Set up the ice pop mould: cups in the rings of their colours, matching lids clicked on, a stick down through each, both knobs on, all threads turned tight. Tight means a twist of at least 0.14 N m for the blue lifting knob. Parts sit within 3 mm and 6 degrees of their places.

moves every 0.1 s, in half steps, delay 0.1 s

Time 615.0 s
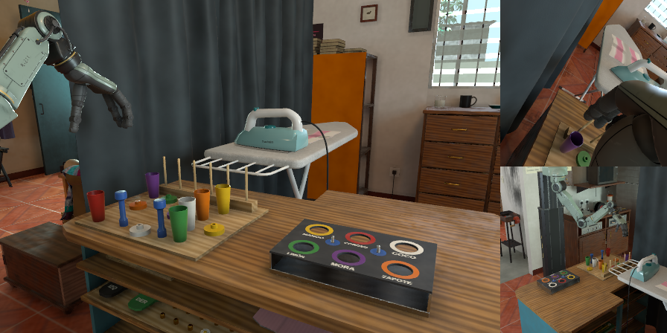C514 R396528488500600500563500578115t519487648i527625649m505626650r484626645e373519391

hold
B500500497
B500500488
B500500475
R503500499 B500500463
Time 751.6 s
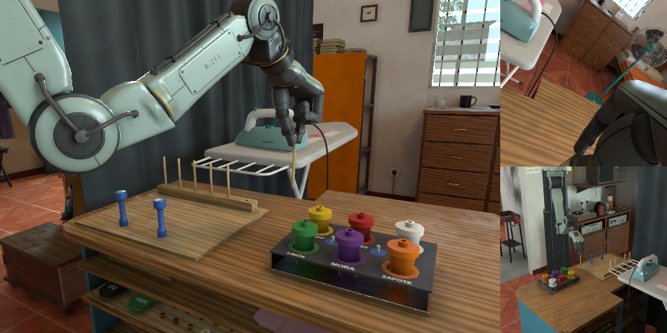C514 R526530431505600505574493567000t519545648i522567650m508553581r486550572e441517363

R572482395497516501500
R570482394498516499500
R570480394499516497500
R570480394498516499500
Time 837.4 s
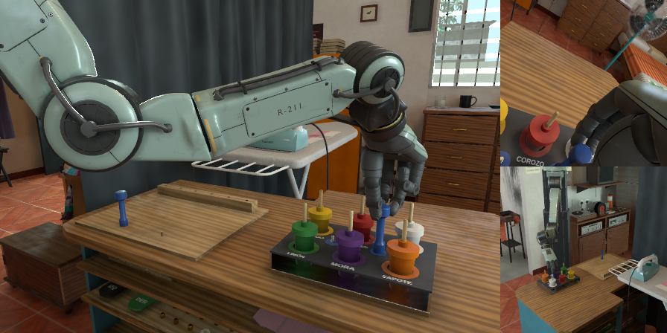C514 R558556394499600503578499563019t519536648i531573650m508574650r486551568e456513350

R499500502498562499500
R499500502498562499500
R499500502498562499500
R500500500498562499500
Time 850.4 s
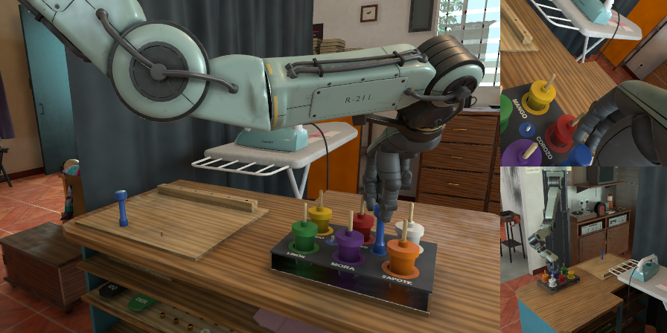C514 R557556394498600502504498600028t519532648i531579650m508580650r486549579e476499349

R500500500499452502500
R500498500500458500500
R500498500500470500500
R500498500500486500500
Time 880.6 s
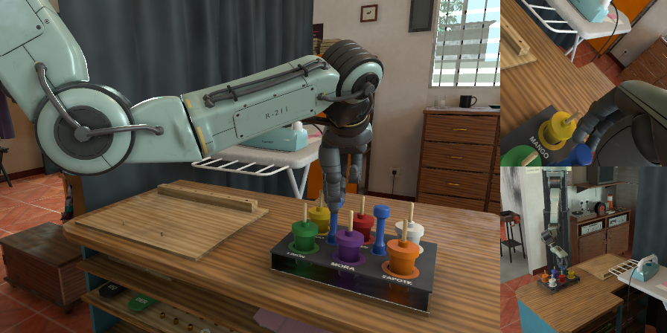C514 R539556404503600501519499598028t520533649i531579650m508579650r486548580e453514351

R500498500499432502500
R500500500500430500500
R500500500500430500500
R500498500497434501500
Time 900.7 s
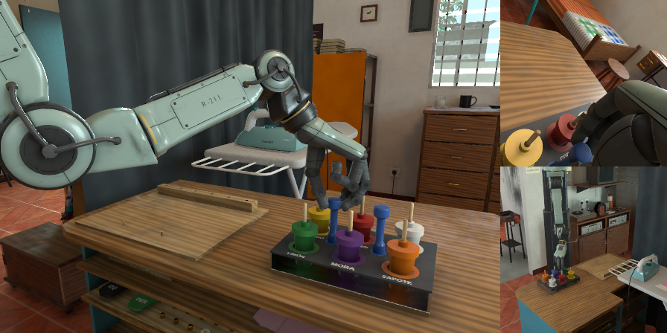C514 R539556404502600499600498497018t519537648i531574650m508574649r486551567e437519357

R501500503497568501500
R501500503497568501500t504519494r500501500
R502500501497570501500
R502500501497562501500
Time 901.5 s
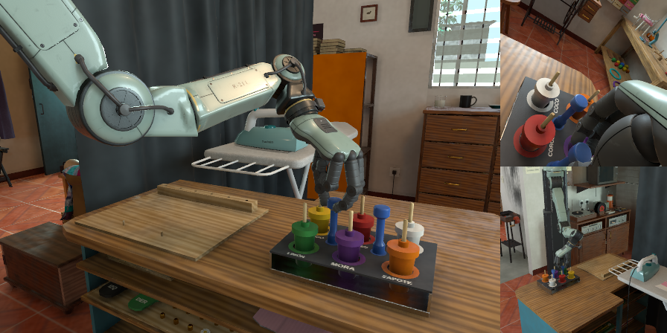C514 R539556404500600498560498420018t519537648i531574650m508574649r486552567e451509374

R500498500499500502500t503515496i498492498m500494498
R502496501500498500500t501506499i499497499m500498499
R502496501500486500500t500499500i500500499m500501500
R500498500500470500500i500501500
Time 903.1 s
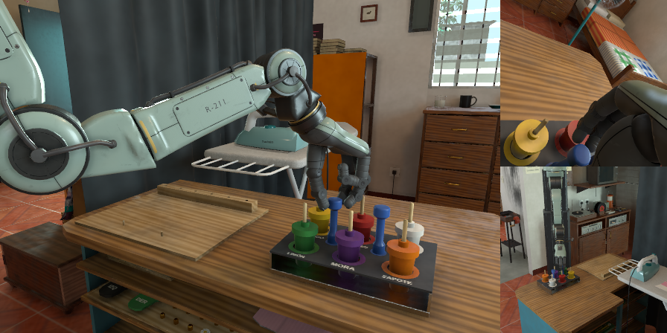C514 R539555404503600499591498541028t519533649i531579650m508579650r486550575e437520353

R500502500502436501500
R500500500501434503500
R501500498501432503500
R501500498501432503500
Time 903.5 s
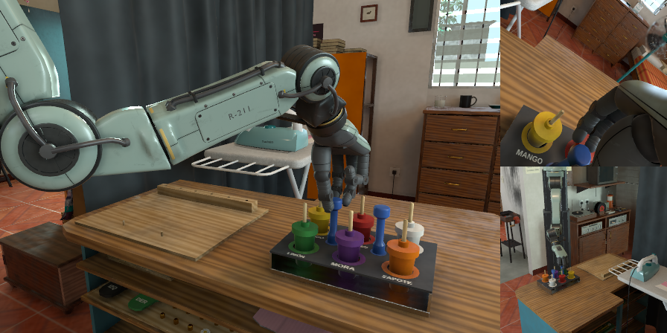C514 R539556404503600500561498579028t519533649i531580650m508579650r486548579e444518351

R500500500499432502500
R500500500499432502500
R500500500499430502500r500500501
R500500500499430502500
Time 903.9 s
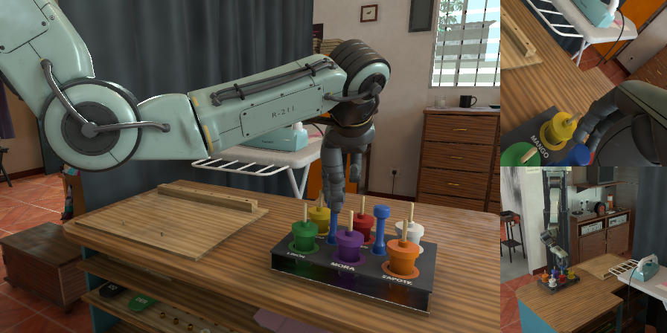C514 R539556404503600501513499599028t519533649i531580650m508579650r486548579e457512352

R500500500499432502500
R500500500499432502500
R500498500499432502500
R500498500499434502500
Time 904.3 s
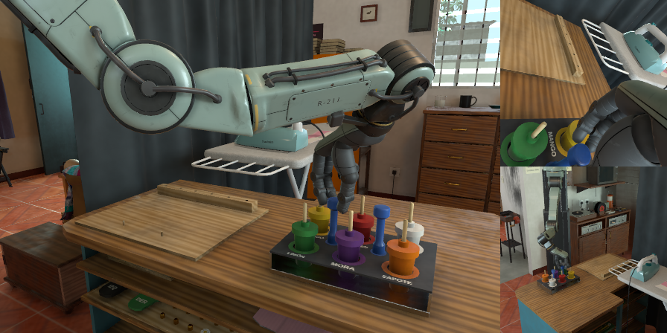C514 R539556404502600502461499592028t519533649i531580650m508579650r486548580e472501355

R500498500500442500500
R500498500500454500500
R500498500500468500500
hold
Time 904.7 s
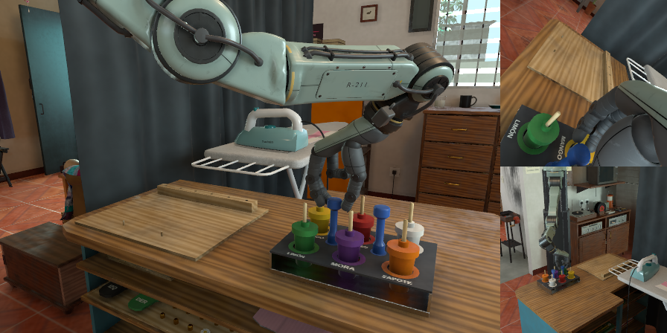C514 R539556404500600503426498567028t519533649i531580650m508579650r486548580e484488362

hold
hold
hold
R500504500t500501500i500499500m500499500
R500506500t500505500i500495500m500495500
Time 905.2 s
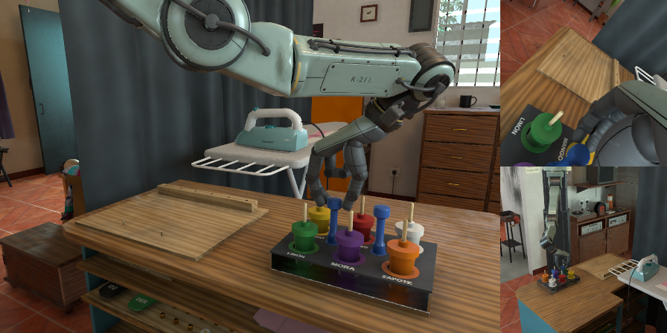C514 R539555404500600503422498562028t519533649i531580650m508579650r486548580e485486363

hold
Rt500499500i500495500m500495500
Rt500499500i499500500m500498500
R499500502498502499500t501508498i499497499m500497499r500501499
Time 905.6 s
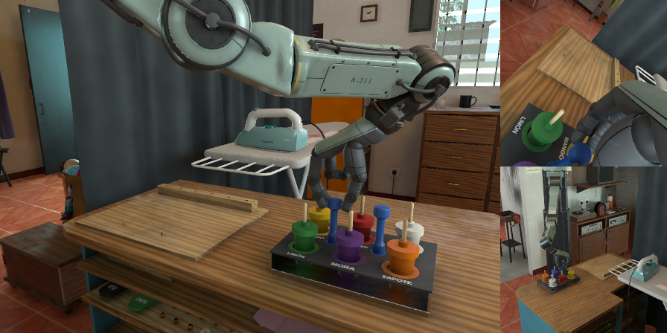C514 R539556404500600503422498562022t519535649i531576650m508575650r486548580e486485363

R500500500498514499500t502517496i499494498m500495497r500500496
R500500500500530500500t502521494i499491497m500492496
R500500500502546501500r500500496
R498500499502558501500r500500497
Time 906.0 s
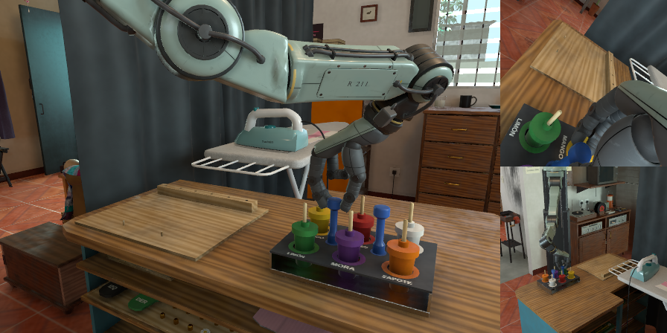C514 R539556404501600502429499571019t519536648i531575650m508574649r486548577e483489361

R498500499500566500500r500500497
R497500501500568500500r500501497
R497500501500568500500r500501497
R497500501501570498500
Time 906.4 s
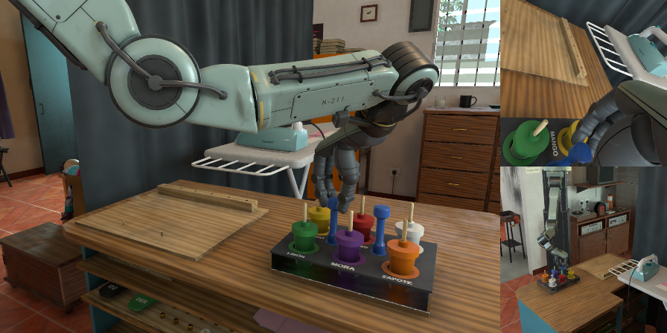C514 R539556404501600502470499595019t518537648i531575649m508574649r486549573e470503355

R499500502501570498500t504519495r500501497
R499500502501568498500
R499500502500568500500
R499500502500568500500t504519494r500501498
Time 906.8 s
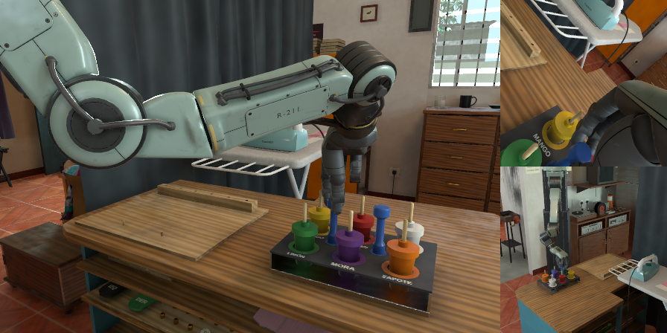C514 R539556404502600501522499598019t518537649i531575650m508574649r486550569e455513351

R499500502501568498500
R499500502501566498500
R499500504499564497500
R499500504499562497500
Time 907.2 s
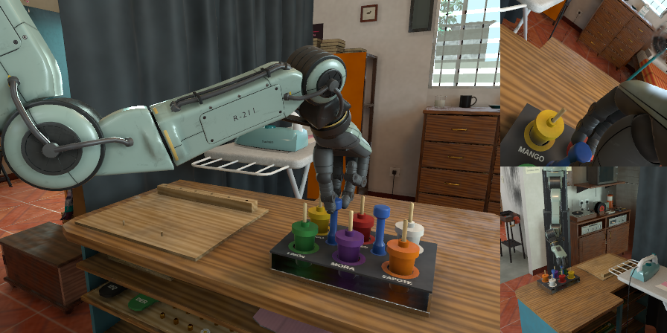C514 R539556404502600500567499574019t519537648i531575650m508574649r486551567e442519351

R501500504498562499500
R501500503498562499500
R501500503499564497500
R501500503498564499500
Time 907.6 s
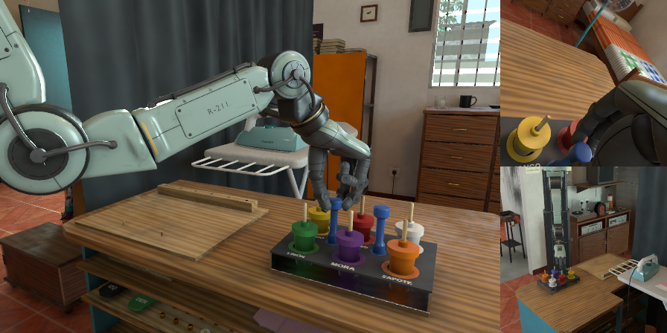C514 R539556404502600499594499535019t519537648i531575650m508574649r486551567e436520353

R501500503498566499500
R501500503498568499500
R501498503498568499500
R501498503498568499500
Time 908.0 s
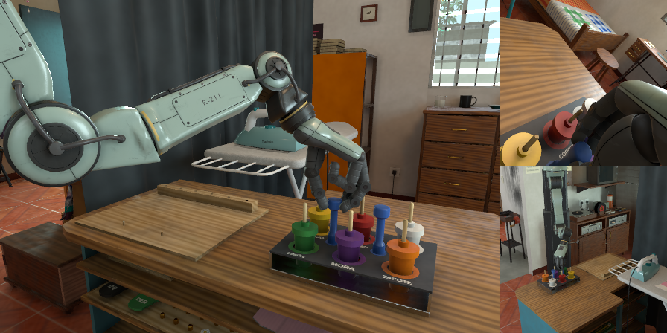C514 R539556404501600499599499485019t519537648i531575650m508574649r486551567e438519359

R503500503497568501500
R503498503497570501500
R503498503498564499500
R502498501498550499500
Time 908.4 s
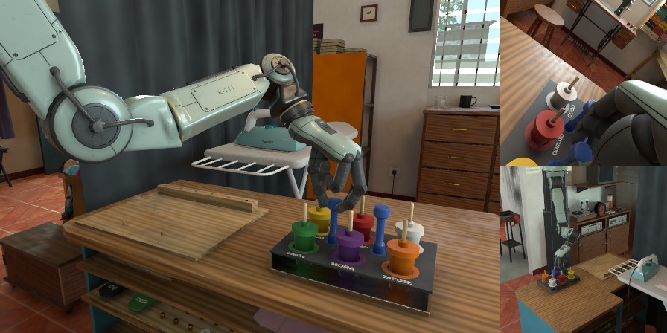C514 R539556404500600498578499438019t519537648i531575650m508574649r486551567e445513369

R502498501499534502500
R502498501499516502500
hold
hold
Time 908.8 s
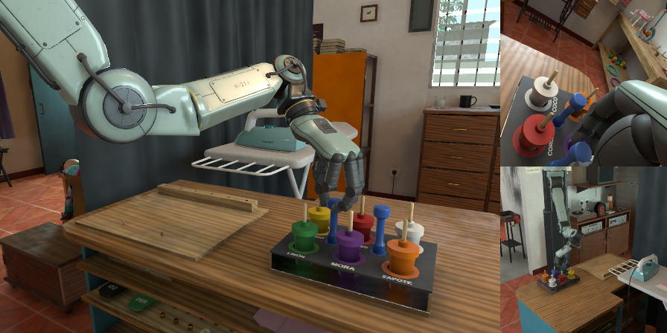C514 R539556404500600498559499419019t519537648i531575650m508574649r486551567e451509374

R502496501t503511497i499494498m500495498
R502496501500498500500t500502500i500499500m500499500
R502494501500486500500t500499500i500501500m500501500
R502496501500470500500
R502498501500452500500t500500499i500501500m500501500
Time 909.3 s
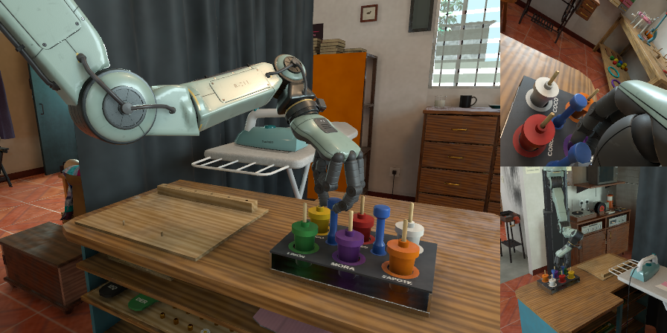C514 R539556404499600498562499422021t518535649i531576650m508575650r486551567e450510373

R500500500500438500500t500500499i500501500m500501500
R498500499500432500500t500498500i500502500m500503500
R499500497500430500500m500502499
R499500497501432498500
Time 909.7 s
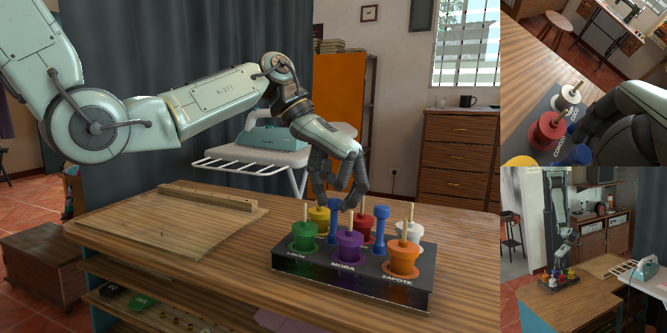C514 R539556404500600497589499455024t519534648i531577650m508577650r486551567e442516365

R498502499501432498500i500501500m500501500r500499504
R500502500502434501500t501500500r500497507
R501500498502434501500m500501501r500498509
R501500498502436501500r500499507
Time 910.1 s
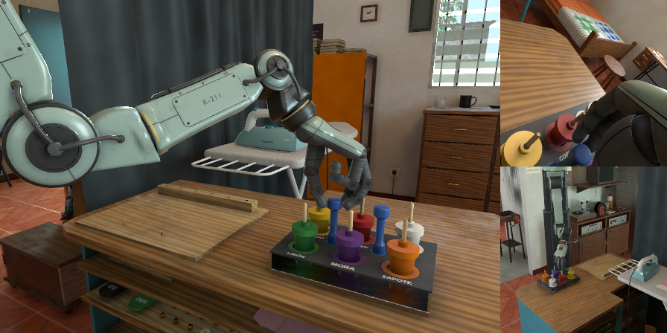C514 R539556404502600498600499506027t519533649i531579650m508579649r486549571e437519356

R500500500502438501500m500501500r500500505
R500502500502438501500
R500502500500438500500
R500502500500436500500
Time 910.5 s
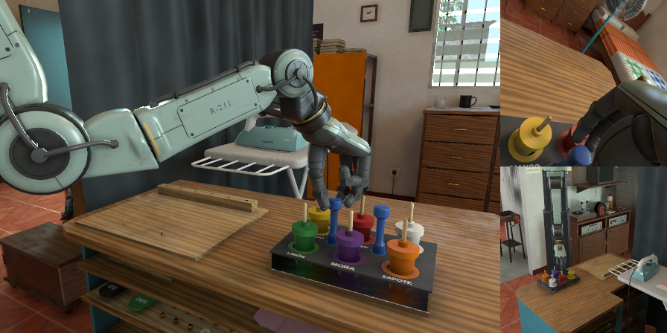C514 R539556404503600499585498552028t519533649i531579650m508580650r486548579e438520352

R501500498501434503500
R501502498501432503500
R500500500501432503500
R500500500499432502500
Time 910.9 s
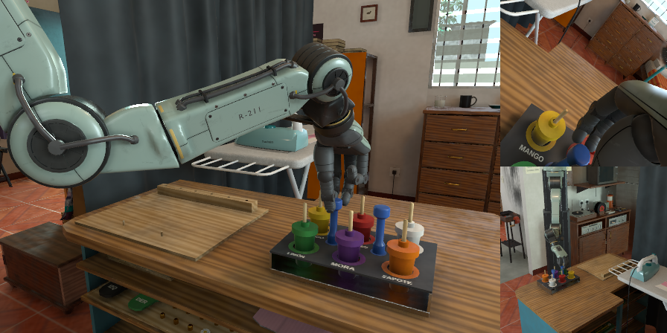C514 R539556404503600500550498587028t520533649i531579650m508580650r486548579e446517351

R501500498500430500500
R500500500499430502500
R500500500499432502500
R500500500499432502500
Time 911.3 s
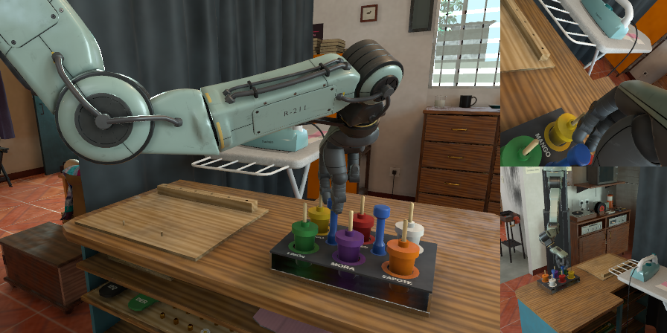C514 R539556404503600501499499600028t520533649i531579650m508580650r486548579e460510352

R500500500499432502500
R500498500499432502500i500501500r500500501
R500498500499434502500
R500498500499442502500
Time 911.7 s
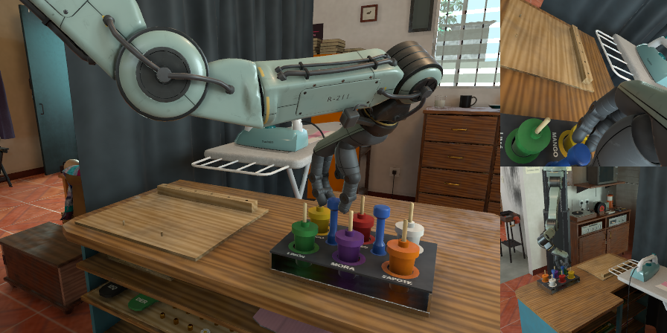C514 R539556404501600503449498586028t520533649i531579650m508580650r486548579e476498357

R500498500498454499500
R500498500498468499500
hold
R498498499500498500500
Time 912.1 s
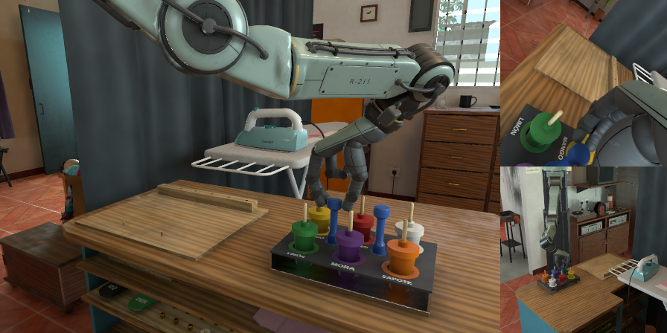C514 R539556404500600503422498563028t520533649i531580650m508580650r486548580e485486363

R498500499
hold
R500502500t500503500i500498500m500497500
R500504500t500505500i500496500m500495500
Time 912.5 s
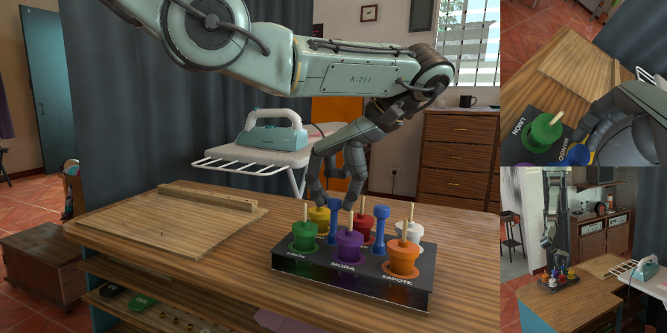C514 R539556404500600503421498562028t520533649i531580650m508580650r486548580e485485363

R500504500i500496500
Rt500499500i500496500m500495500
R499502502i500495500m500499500
Ri500498500m500501500
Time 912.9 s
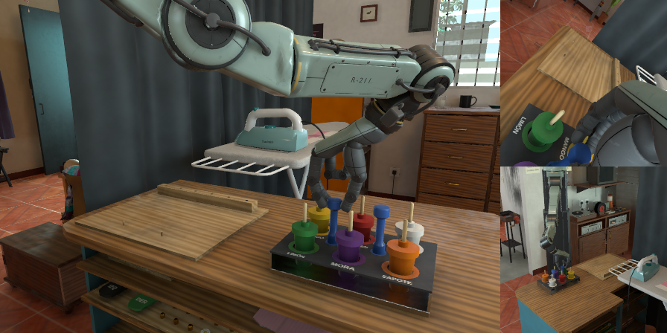C514 R539556404500600503422499562022t520535649i531576650m508575650r486548580e486485363

R500502500500506500500t501511498i499498499m500497499r500500499
R501500498500520500500t501519495i498495498m500493497r500500496
R500500500500536500500
R500500500500552500500t502518495i499493498m499492497r500500496
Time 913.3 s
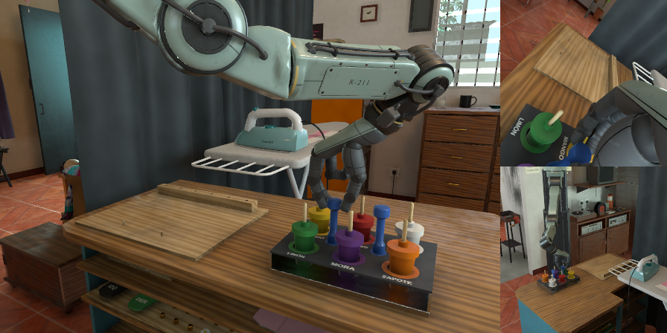C514 R539556404500600502426499567020t519536648i531575650m508574650r486548578e484488362

R500500500500562500500t502518495i499492498r500500497
R499500502500566500500t503521494i499491497m499491496r500500497
R499500502501568498500t503523492i498489496m500490495r500501497
R499500502501568498500t503524491m500489495r500501497
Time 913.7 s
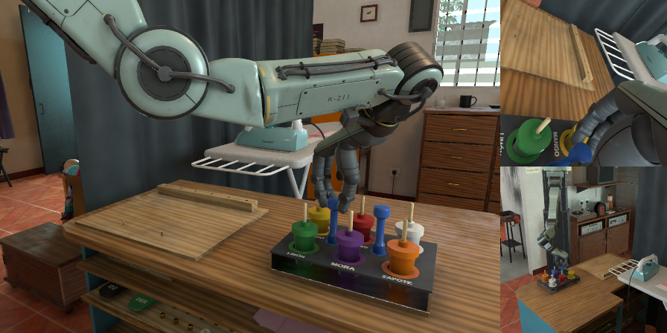C514 R539556404501600501462499593019t519536648i531574650m507574649r486548574e472501356

R499500502501568498500t503524492m500490496r500501497
R499500502501568498500r500501497
R499500502500568500500
R499500502500568500500r500501498
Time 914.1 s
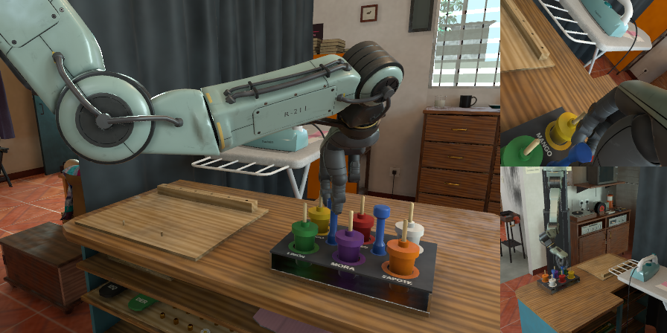C514 R539556404502600501514499599018t519537648i531574649m508573649r486550570e457512352

R499500502501568498500
R499500502501568498500
R499500502500566500500
R501500503498564499500
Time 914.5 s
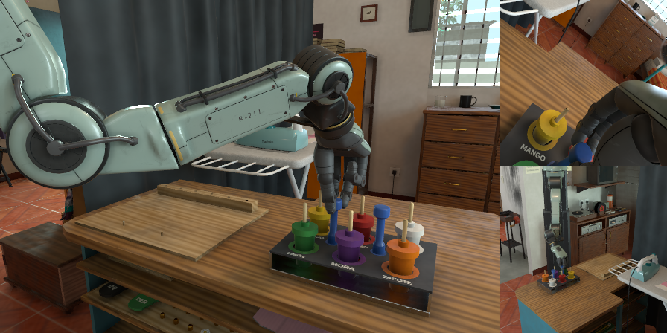C514 R539556404502600500561498579018t519537648i531574649m508574649r486551568e444518351

R501500503498564499500
R499500502499562497500
R502500501499562497500
R502500501498564499500t507524492m499488495r500501499
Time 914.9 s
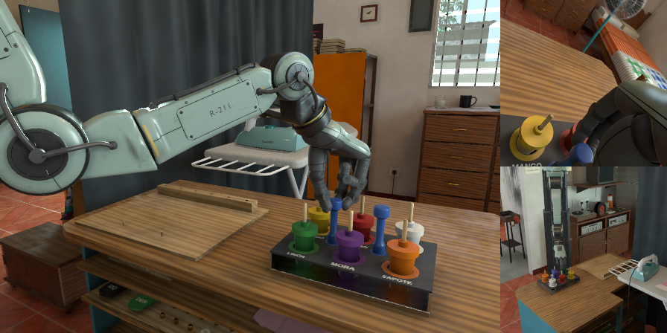C514 R539556404502600500591498541018t516537648i531574649m508574649r486551568e436520352

R502500501497564501500
R503498499498556499500t510524492i498491497
R501498498498542499500
R501498498500524500500t512524492
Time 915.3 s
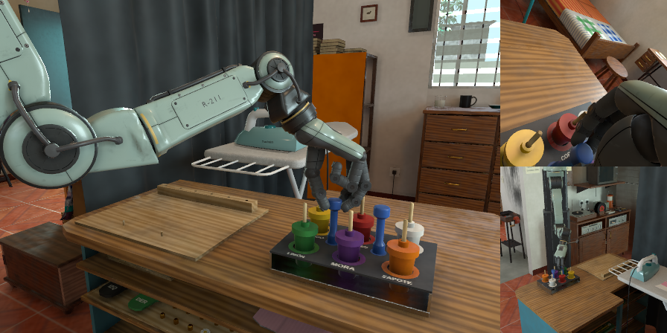C514 R539557404502600498600498497017t514537648i531573649m508575650r486552567e437519357

R501498498500510500500
R501498498t515524492
hold
Rt516524492m499487494
